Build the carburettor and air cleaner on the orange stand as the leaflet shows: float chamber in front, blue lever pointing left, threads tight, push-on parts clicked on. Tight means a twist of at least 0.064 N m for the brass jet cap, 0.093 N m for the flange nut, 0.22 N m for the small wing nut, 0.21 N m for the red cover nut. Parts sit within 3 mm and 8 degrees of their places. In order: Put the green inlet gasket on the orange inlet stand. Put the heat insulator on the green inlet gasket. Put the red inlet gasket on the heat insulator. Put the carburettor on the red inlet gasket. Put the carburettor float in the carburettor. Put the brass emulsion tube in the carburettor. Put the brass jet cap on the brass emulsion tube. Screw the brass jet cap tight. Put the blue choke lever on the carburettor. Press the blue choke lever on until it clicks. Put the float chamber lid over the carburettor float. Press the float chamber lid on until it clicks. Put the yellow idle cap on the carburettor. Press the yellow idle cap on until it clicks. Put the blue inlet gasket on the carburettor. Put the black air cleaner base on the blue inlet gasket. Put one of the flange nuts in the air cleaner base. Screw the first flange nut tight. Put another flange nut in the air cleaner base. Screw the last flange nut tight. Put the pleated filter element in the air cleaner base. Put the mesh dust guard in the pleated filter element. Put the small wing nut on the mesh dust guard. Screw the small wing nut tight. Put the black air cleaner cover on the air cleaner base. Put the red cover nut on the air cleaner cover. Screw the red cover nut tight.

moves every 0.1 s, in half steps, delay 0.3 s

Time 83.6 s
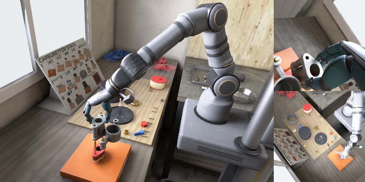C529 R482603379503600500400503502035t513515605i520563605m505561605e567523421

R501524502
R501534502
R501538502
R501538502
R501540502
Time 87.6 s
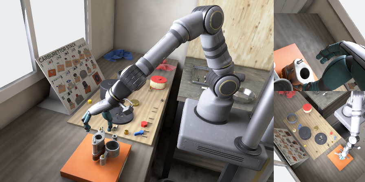C529 R482612379503600500400503502056t513505604i520574605m505573605e563525419

hold
hold
R499500503
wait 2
R499492520t500506500i500495500m500494500
R497484542500502500500t500512500i500489500m500489500
R496484577500504500500t500512500i500488500m500488500
R496490605500506500500t500511500i500489500m500489500
R495500631500508500500t500507499i500497499m500497499
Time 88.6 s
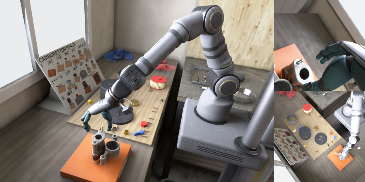C529 R482611379503600500400503501054t513506604i520573605m505572605e563525419

R494508644501510502500t500499500i500498500m500499500
R493512653501510502500t500502500i500498500m500498500
R493516657501510502500t501510498i500494499m500494499
R494516659500510500500t500501500i500499500m500499500e507502555
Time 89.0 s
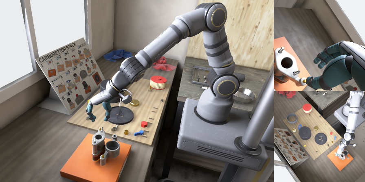C529 R481610392503600500400503504028t513519604i520560605m505559605e567522423

R492516660500510500500t500505499i500497499m500497499
R494516659500510500500t499497501i500501501m500501501
R493516657500508500500
R493516657501508502500
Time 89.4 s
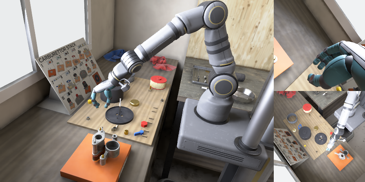C529 R480612416502600500400502509020t513524603i520557605m505556604e570522429

R493516657501508502500
R493516657501510502500
R493516657500510500500
R493516657500510500500
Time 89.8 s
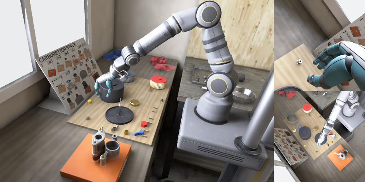C529 R478615440502600500401502514023t513522604i520558606m505557605e569524440

R493516657500510500500
R494516659501510502500
R495516657501510502500
R495516657501510502500e505572580
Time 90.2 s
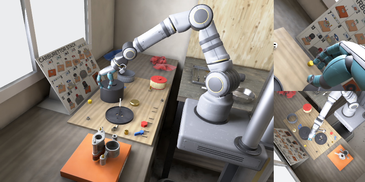C529 R477617461501600500402501518023t513522604i520558606m505557605e569529453

R495516657501508502500
R493520657501508502500
R493526653501508502500
R495536640501508502500
